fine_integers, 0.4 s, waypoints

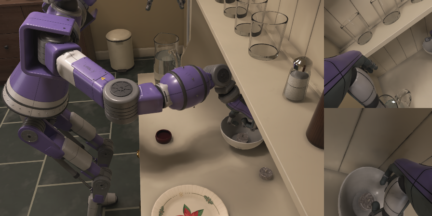R 644 -347 65, 1 0 -100, 93 -38 0, 26, tips 17 19 107, 16 75 107, 6 44 74, -10 40 66. L 420 -16 365, 0 0 -100, -100 0 0, 96, tips 15 12 123, 21 -106 124, 4 -106 125, -13 -107 122. Camera 346 -1070 743, 3 79 -62, 100 -7 -4
64438,-34705,6524,26063,17495,70,2564,1670,1857,10672,1638,7481,10749,596,4361,7415,-1017,4023,6564,42003,-1602,36501,22226,-22191,-3,9600,1508,1200,12309,2109,-10566,12424,398,-10620,12530,-1253,-10688,12155

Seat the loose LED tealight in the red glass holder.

65505,-39772,9359,27975,14229,-22,2619,1667,1885,10675,1617,7469,10748,597,4363,7426,-1015,4033,6536,41991,-1609,36532,22226,-22191,6,9600,1508,1200,12309,2109,-10566,12424,398,-10620,12530,-1253,-10688,12155
